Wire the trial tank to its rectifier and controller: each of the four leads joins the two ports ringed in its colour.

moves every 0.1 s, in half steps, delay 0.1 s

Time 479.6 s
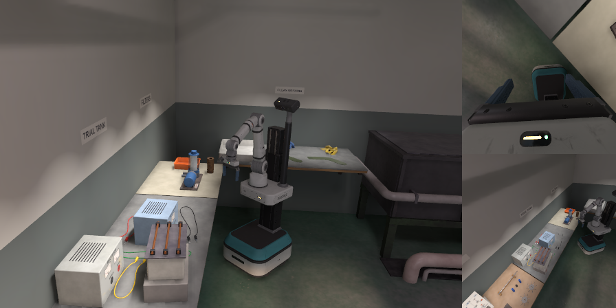C518 R510726806500600500428500570110e555637882

hold
B500500504
B500500513
B500500529
R503500500 B500500547
B500501564
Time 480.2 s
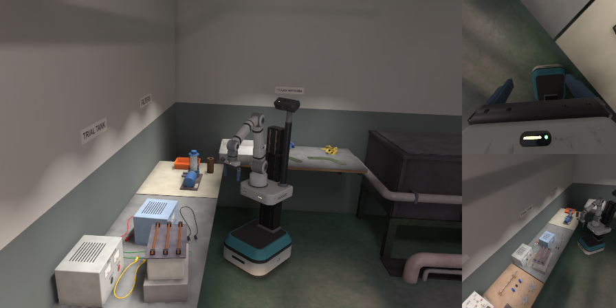C518 R516726802500600500424500565110e557637881

B500501578
R501500498 B501502591
B502502600
R501500498 B502503608
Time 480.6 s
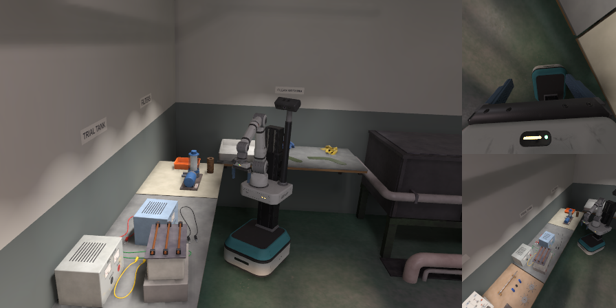C518 R534726794500600500415500553110e562637878

R502498501 B501504609
B501506607
B501507602
B500507595
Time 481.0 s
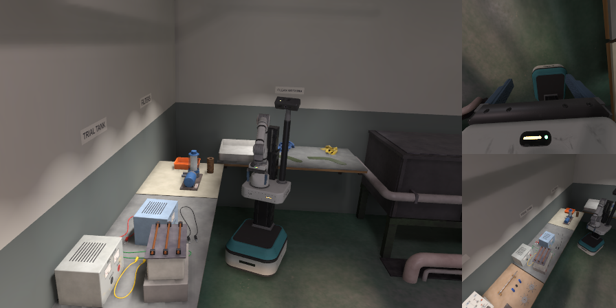C518 R561726788500600500405500532110e569637877

B502511580
R502504494 B501510562
R493500502 B498509546
B497511528
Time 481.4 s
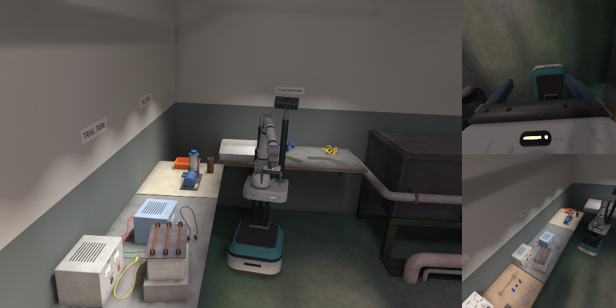C518 R579725786500600500401500517110e574637874

B497512516
R497500500 B499512510
R498500499 B503512506
B507512502
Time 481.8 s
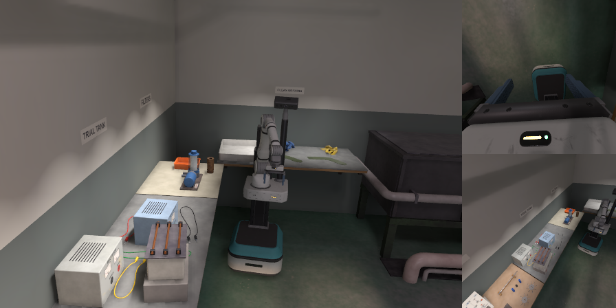C518 R583726785500600500401500514110e575637873

B511512498
B515512493
B519512489
B522512486
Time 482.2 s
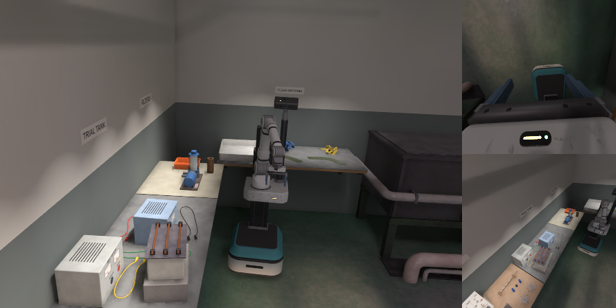C518 R585725778500600500401500512110e575637867

B525511484
B527511483
B531510482
B534510482
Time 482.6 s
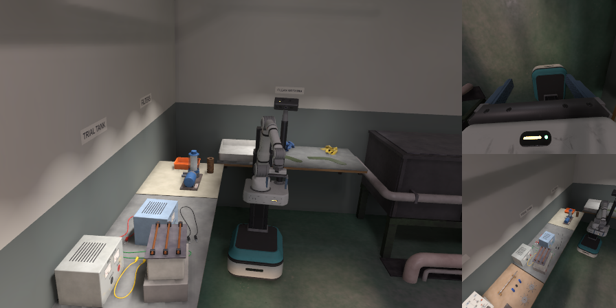C518 R584725768500600500401500511110e574637856

R498500499 B537509481
B539509481
B542508481
B545508481
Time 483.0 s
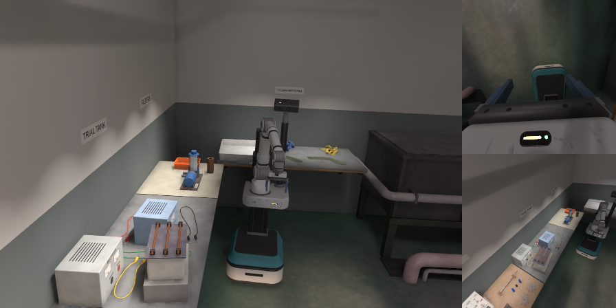C518 R582725750500600500401500511110e572637840

B547507481
B549506481
B551506481
B553505480
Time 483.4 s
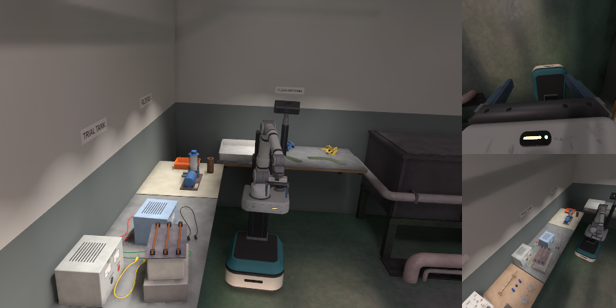C518 R580725732500600500401500511110e570637820

B555504480
B557503480
B558502480
B559501480
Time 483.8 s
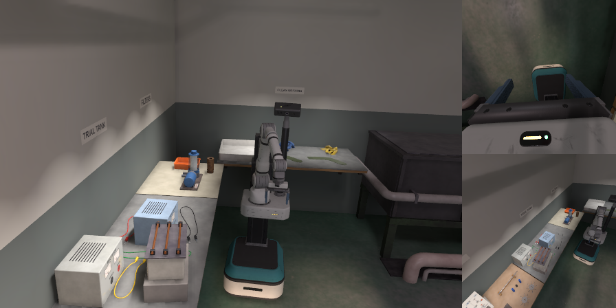C518 R578726709500600500401500511110e567637797

B560501480
B562500480
B562499480
B563498481
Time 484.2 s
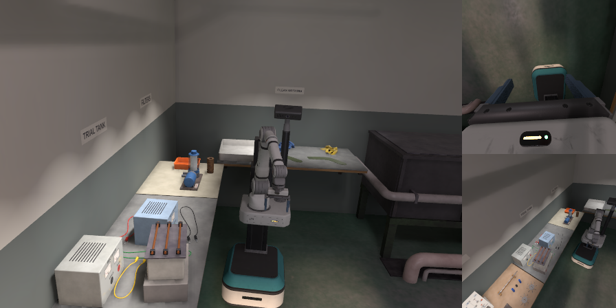C518 R574726685500600500401500512110e564637773

B563497483
B563497486
B563496488
B563496491
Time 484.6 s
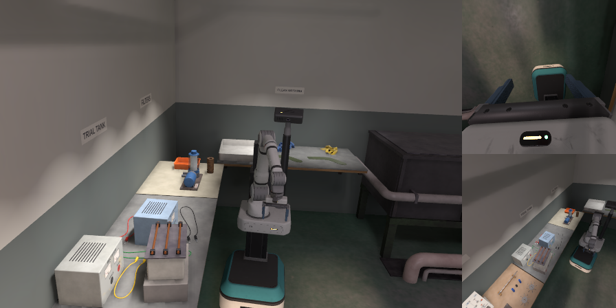C518 R569726659500600500401500514110e560637747

B563496493
B562496497
B561496499
B560496502
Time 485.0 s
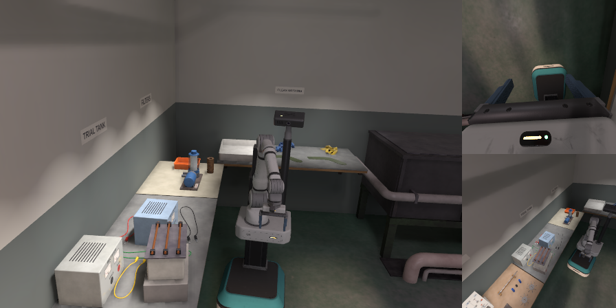C518 R562726631500600500401500516110e556637722

B560496505
B559496507
B557496508
B554497510
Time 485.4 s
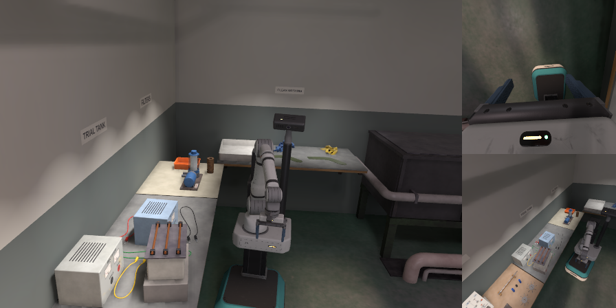C518 R557726610500600500401500517110e552637699

B553497511
B551497511
B550498511
B547498511
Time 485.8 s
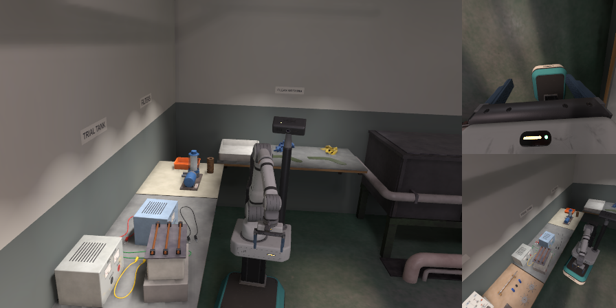C518 R553726590500600500401500517110e548637678

B545498511
B542499511
B540499511
B537499511
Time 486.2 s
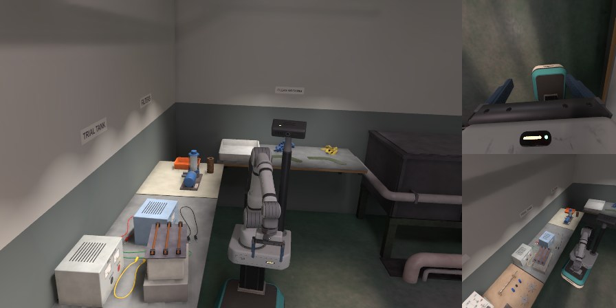C518 R550726571500600500401500517110e545637661

B534499511
B531500511
B528500511
B525500510
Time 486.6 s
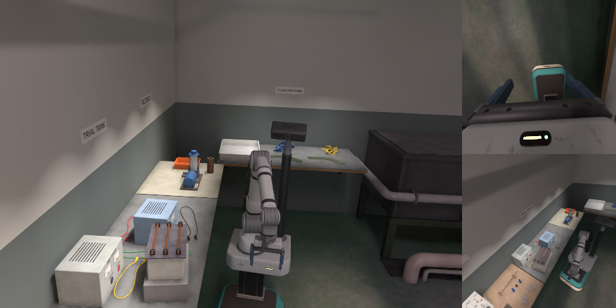C518 R548726560500600500401500517110e543637649

B522500510
B519500510
B515500510
B512500510
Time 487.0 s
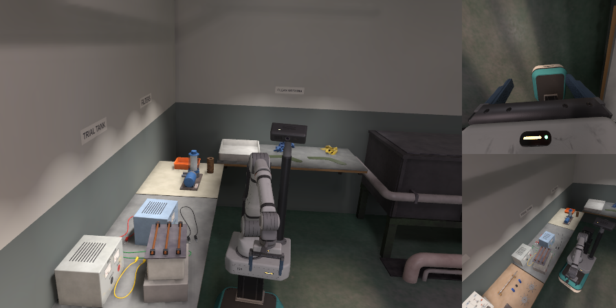C518 R547726552500600500401500517110e542637641

B509501510
B505501509
hold
hold
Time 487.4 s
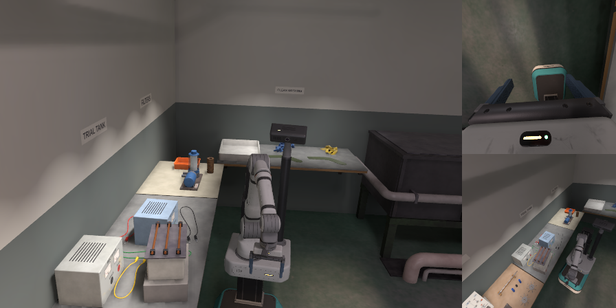C518 R548726550500600500401500516110e541637639

hold
hold
R482492511501510498500 B500500500
R458482524503522500492
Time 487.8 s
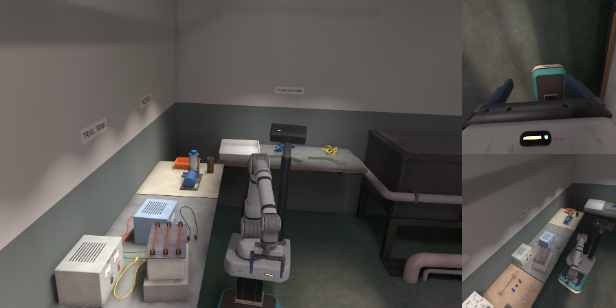C518 R547725551500600500402500518110e541637639

R429470540506536499500
R412462550507546498480
R398456559508554496500
R390454563508558496481
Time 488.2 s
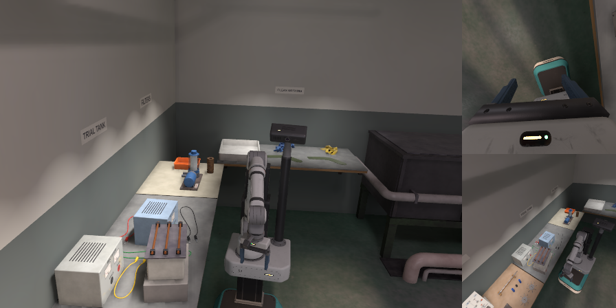C518 R530718560503600504411501547089e538636647

R390452563508558496500
R388452562508558496480
R388452562508558496500
R388454562507560493481
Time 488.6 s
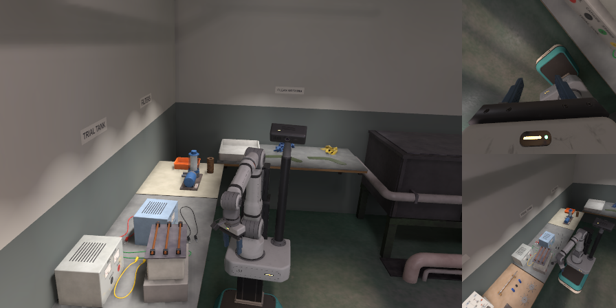C518 R505707574510599507441501581056e536635654

R388454562506560492500
R388454562505558494481
R388454562505558494500
R389454560503558492492
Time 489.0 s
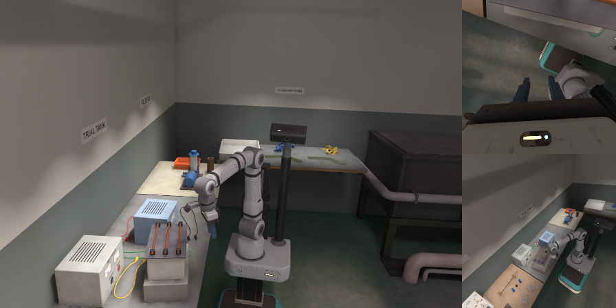C518 R485699585517598504474501597032e534635655

R386460561503558492500
R385466560501558491500
R382478560501560491500
R379488561500560493500
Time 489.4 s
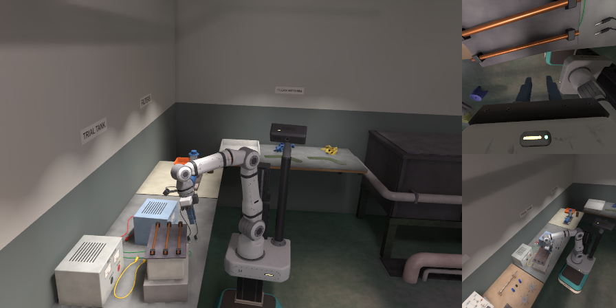C518 R459692599525597495520500598030e525636652

R379496561499562492500
R378500559498562493500
R376504558498562493500
R376508555496562495500
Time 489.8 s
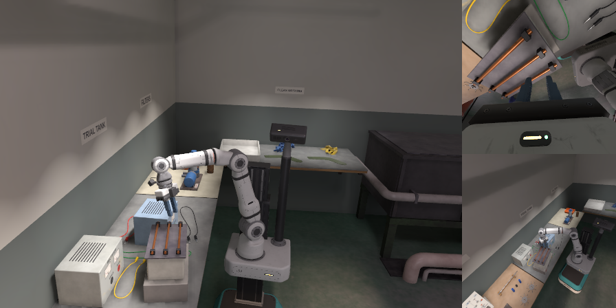C518 R438692609525595484555500583030e510640651

R380520549494562495500
R388536542494560495500
R407546529495554496500
R427548519497544498500
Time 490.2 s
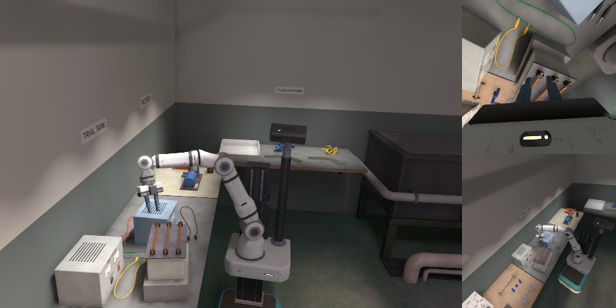C518 R414699619519593469586499551030e495645654

R453538507496532499500
R472528502497522500500
R487516501
hold
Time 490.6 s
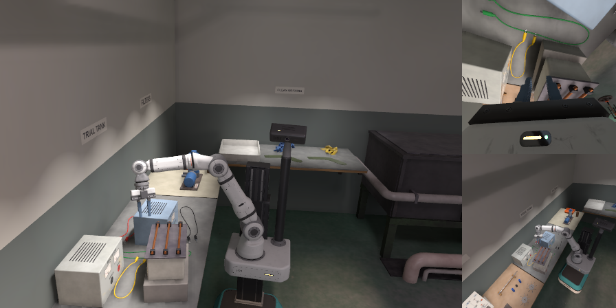C518 R408704619515593466592500539030e492647655

R498500499
hold
hold
hold
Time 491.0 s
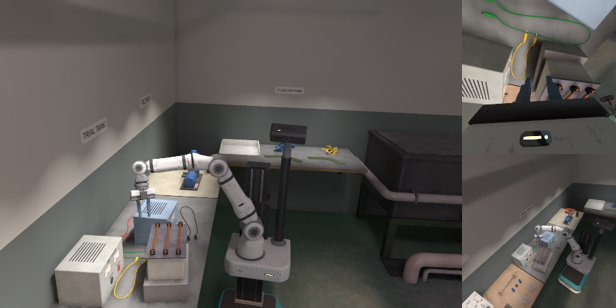C518 R408704619515593466592500539030e492647655

R498516499500502500500
R494538498500506497500
R488564496502508494500
R483584493501510491500
R483600490501512491500
